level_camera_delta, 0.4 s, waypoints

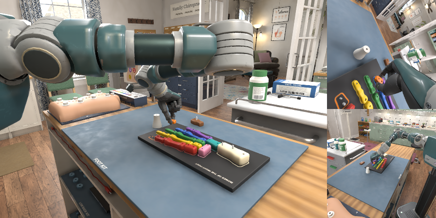R 23 283 757, 24 96 -10, 41 0 91, 5, tips 15 33 124, 16 61 126, 6 45 63, -10 43 56, -22 42 51. Base. Camera 362, -1 30 95, 100 4 0

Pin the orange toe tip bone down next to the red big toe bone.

R435509456499538499495t501513496i502486496m500500500r500500500l501500501
